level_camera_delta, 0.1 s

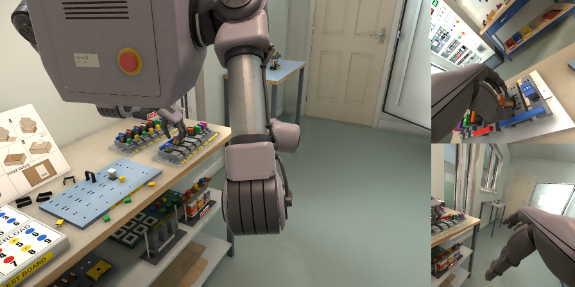R 137 444 906, -25 81 53, 40 -42 82, 96, tips 15 -12 123, 26 105 124, 5 106 125, -16 106 122, -40 102 103. L -192 574 1252, 4 100 7, -94 2 33, 39, tips 13 -19 123, 23 -72 125, 5 -74 125, -12 -42 60, -28 -40 54. Base. Camera 655, -1 44 90, 100 3 0

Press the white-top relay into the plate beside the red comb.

R500500500i500500500r500500500 L488484488500501500499t502499501i500500500m500500500r500501505l500501503 B500500500
